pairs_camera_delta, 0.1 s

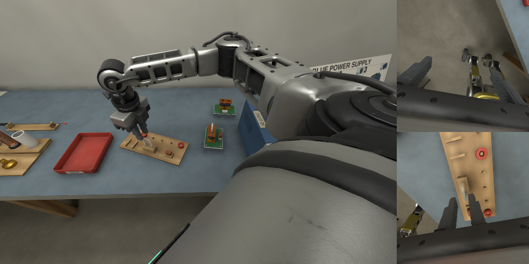R -196 5 486, 0 66 75, 32 -72 62, 22. L -406 166 82, 0 66 75, 73 -52 45, 110. Base. Head -43 49. Camera 484, 0 -66 -75

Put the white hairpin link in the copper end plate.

R: position x=+3 y=+3 z=+5 | L: position x=+0 y=+0 z=+0 | base forward=+0 left=+0 turn_left=+0.0
